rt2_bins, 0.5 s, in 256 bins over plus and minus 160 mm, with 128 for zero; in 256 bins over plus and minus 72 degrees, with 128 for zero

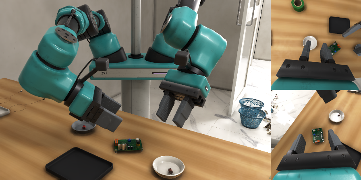R 843 -70 91, -6 82 -57, 100 8 1, 70. L 899 59 115, 54 -47 -70, -66 -75 0, 32. Camera 1403 -28 372, -93 2 -36, 2 100 0

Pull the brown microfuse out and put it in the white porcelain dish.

0 129 126 131 128 128 128 66 125 129 131 128 128 128 147
